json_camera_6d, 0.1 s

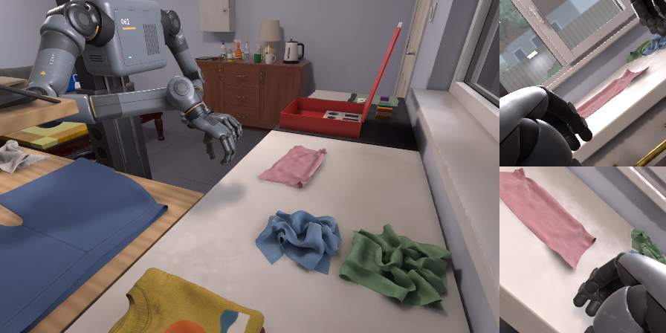R -93 -33 842, 0 88 47, 94 16 -30, 33, tips 17 22 124, 26 72 125, 6 72 125, -15 72 121. L -76 -106 1085, 48 87 12, -71 30 63, 31, tips 17 -23 124, 26 -70 125, 6 -71 125, -15 -71 121. Base. Camera 1199, 0 -88 -47
{"right": {"position": [-0.093, -0.033, 0.842], "rotation": [0.334, -0.444, 0.832, 0.943, 0.156, -0.295], "gripper": 0.033, "thumb": [0.017, 0.022, 0.124], "index": [0.026, 0.072, 0.125], "middle": [0.006, 0.072, 0.125], "ring": [-0.015, 0.072, 0.121]}, "left": {"position": [-0.076, -0.106, 1.085], "rotation": [-0.516, 0.389, -0.763, -0.711, 0.302, 0.635], "gripper": 0.031, "thumb": [0.017, -0.023, 0.124], "index": [0.026, -0.070, 0.125], "middle": [0.006, -0.071, 0.125], "ring": [-0.015, -0.071, 0.121]}, "base": [0.000, 0.000, 0.000]}

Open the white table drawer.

{"right": {"position": [-0.092, -0.032, 0.842], "rotation": [0.334, -0.444, 0.831, 0.943, 0.156, -0.295], "gripper": 0.033, "thumb": [0.017, 0.022, 0.124], "index": [0.026, 0.072, 0.125], "middle": [0.006, 0.072, 0.125], "ring": [-0.015, 0.072, 0.121]}, "left": {"position": [-0.082, -0.079, 1.076], "rotation": [-0.517, 0.385, -0.764, -0.648, 0.407, 0.644], "gripper": 0.029, "thumb": [0.017, -0.023, 0.124], "index": [0.026, -0.069, 0.125], "middle": [0.006, -0.070, 0.125], "ring": [-0.015, -0.070, 0.121]}, "base": [0.000, 0.000, 0.000]}
